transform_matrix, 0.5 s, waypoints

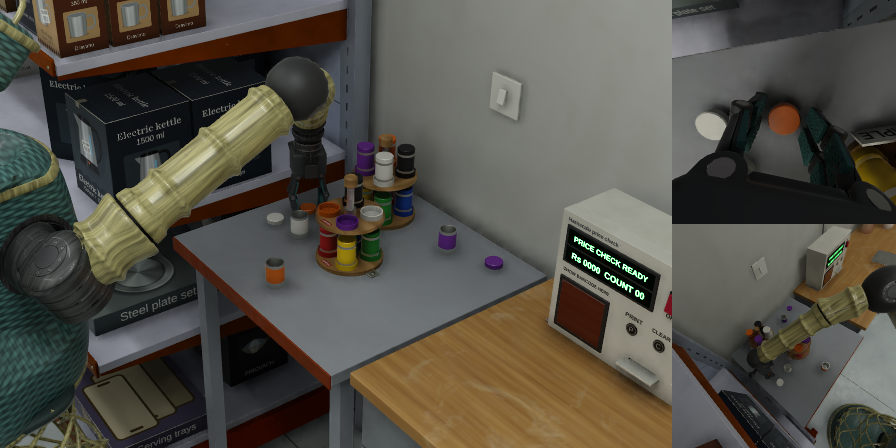R 826 -22 23, 0 1 -100, 83 -56 -1, 54. Base. Camera -626 -1546 1223, 61 60 -51, 70 -71 1
matrix: 0.559 0.829 0.000 0.826 0.829 -0.559 0.010 -0.022 0.009 -0.006 -1.000 0.023; gripper: 0.054
base: 0.000 0.000 0.000

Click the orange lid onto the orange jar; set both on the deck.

matrix: 0.559 0.829 0.007 0.826 0.829 -0.559 0.005 -0.022 0.008 0.003 -1.000 0.022; gripper: 0.014
